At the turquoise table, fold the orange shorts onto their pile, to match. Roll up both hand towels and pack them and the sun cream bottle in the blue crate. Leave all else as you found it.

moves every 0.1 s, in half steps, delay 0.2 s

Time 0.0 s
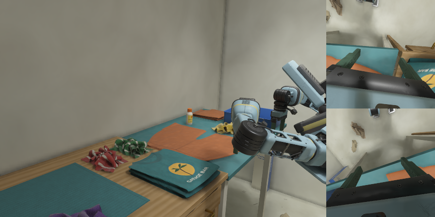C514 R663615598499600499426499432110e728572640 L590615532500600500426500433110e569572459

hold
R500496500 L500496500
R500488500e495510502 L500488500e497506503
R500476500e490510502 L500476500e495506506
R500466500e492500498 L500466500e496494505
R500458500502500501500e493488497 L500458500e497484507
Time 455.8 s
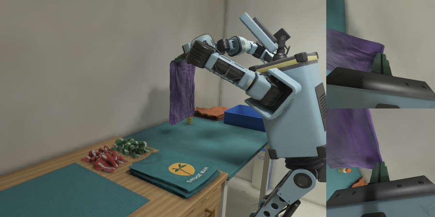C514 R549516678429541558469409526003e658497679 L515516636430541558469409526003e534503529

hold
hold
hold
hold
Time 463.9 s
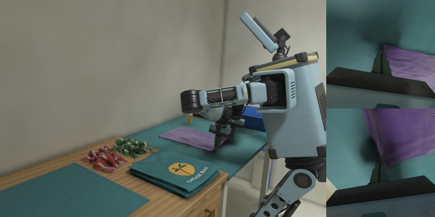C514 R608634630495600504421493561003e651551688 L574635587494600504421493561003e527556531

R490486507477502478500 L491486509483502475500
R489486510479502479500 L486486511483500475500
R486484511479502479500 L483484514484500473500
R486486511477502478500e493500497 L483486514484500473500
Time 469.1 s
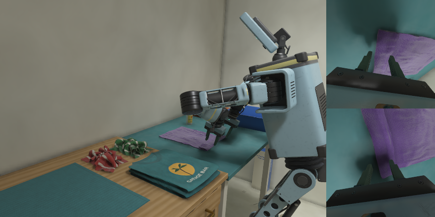C514 R593633631465594503426471561048e653552689 L569633603490594534426470561048e526557528

R492518498490500489500 L490518498490500489500
R496518498492500490500 L496518498492500490500
R500518500492500490500 L501518498493500490500
R500516500493500492500 L500514500493500490500
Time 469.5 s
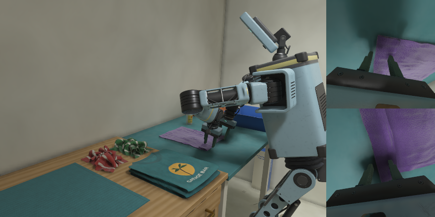C514 R591637631473596496424482563043e651551688 L566638601498596527424481562043e526555527

R498512499494500493492 L499512502494500493492
R497506501 L498508504
R496502505500500500491 L497502503500500500489
R496502505501500503500 L496500505501500503500
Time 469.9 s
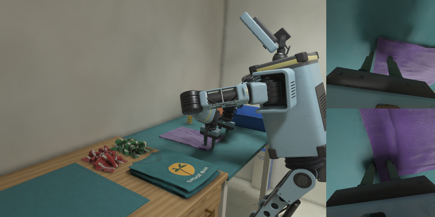C514 R591640631479597492423489563035e650553687 L566641601504597523423489563035e526556528

R496502505503500503493 L494500504503500503492
R493500506503500503500 L493500506503500503500
R496502505503500503493 L494502504503500503494
R496502505503500503500 L496502505
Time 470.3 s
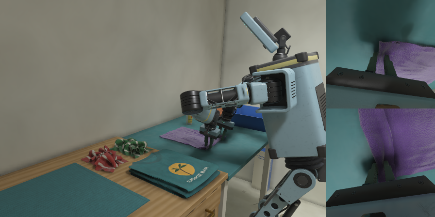C514 R590640632477597493424487563020e650553687 L565640602502597524423486563020e526556528

R496502505503500503492 L497500503501500503494
R496502505502500501500 L494500504
R496502505500500500494
R496500505498500499494 L496500505
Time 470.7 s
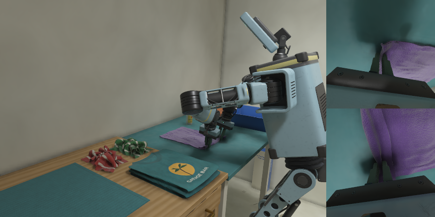C514 R589640633475597494424484563012e650553687 L564640603500597525424484563009e527556528

R497500503499500497494
L497500503499500497500
R499502502
R499502502 L500500500500500500500
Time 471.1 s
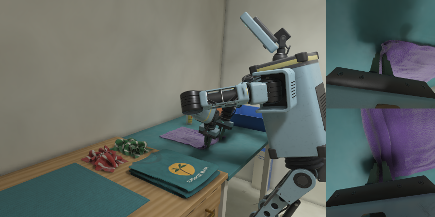C514 R588639633476597494424485563011e650553687 L564640604501597525424485563008e526556528

hold
L500502500
hold
hold
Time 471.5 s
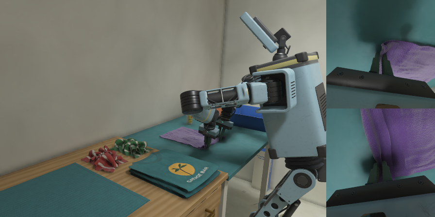C514 R588639633476597494424485563011e650553687 L564640604501597525424485563008e526556528

hold
R503492497498500499500 L503492497497500497500
R508482493495500496500 L508482493496500494500
R508478493493500492500 L510476493494500493500
R507476494493500490500 L507476494493500492500
R503476499491500487500e497478501 L503476499490500489500
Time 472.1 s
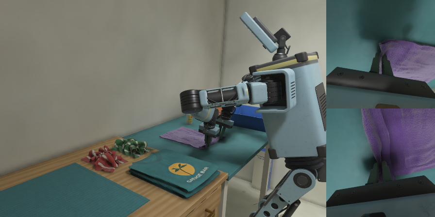C514 R589637632479597491423489563011e650551688 L565637603504597522423489563008e526554528

R500476500485500484500e496478500 L497476501486500483500
R495474502484500482500e496484500 L496474505484500482500
R493476506486500483500e496492500 L495476506486500483500e499482513
R494482504490500489500 L495482506492500490500
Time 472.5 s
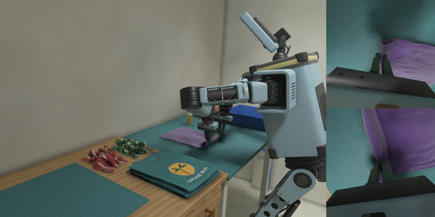C514 R589632632488598484423501564011e650547688 L565633602513598515423501563008e526552529

hold
hold
hold
hold
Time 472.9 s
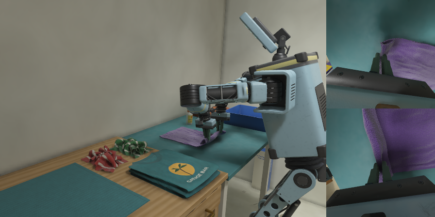C514 R588629633495597478423510563011e649546688 L564630603520598509423509563008e526549531

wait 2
R492500507496500494500 L491500505494500493500
R484500515491500487500 L483500512489500486500
R479500517485500484500 L478498519488500483495
R478500519485500484500 L480500519488500483500
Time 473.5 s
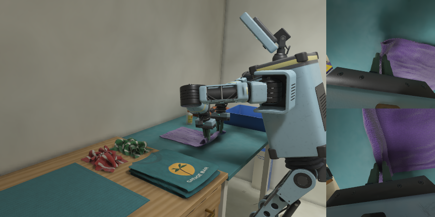C514 R588629634496597478423512563011e649547688 L563630604521597508423511563007e526549531

R479500517484500482500 L479502517482500481500
R480504515480500476500 L481504518480500477500
R479508517479500475500 L478508519479500475500
R479512517480500477500 L479512517480500476500
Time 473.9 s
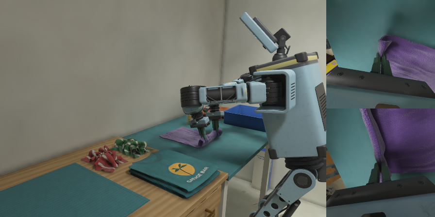C514 R583629637508594467426528561007e645550685 L559630607534594498426528561005e527552536

R487508509487500485500 L489508510490500484500
L497502503496500494500
L501500498
hold
